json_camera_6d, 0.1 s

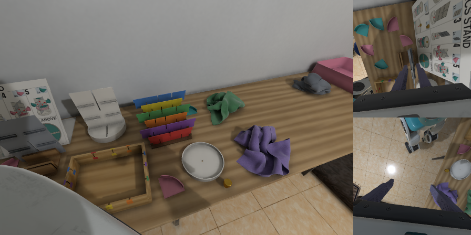R 368 175 165, 0 72 69, -45 -62 64, 128. L -595 -15 477, 0 72 69, -31 -65 69, 30. Base. Camera 585, 0 -72 -69
{"right": {"position": [0.368, 0.175, 0.165], "rotation": [-0.891, 0.316, -0.328, -0.455, -0.616, 0.643], "gripper": 0.128}, "left": {"position": [-0.595, -0.015, 0.477], "rotation": [-0.951, 0.216, -0.223, -0.310, -0.654, 0.690], "gripper": 0.030}, "base": [0.000, 0.000, 0.000]}

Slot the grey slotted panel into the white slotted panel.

{"right": {"position": [0.368, 0.175, 0.165], "rotation": [-0.891, 0.315, -0.328, -0.455, -0.616, 0.644], "gripper": 0.128}, "left": {"position": [-0.594, -0.012, 0.479], "rotation": [-0.950, 0.217, -0.223, -0.311, -0.654, 0.690], "gripper": 0.030}, "base": [0.000, 0.000, 0.000]}
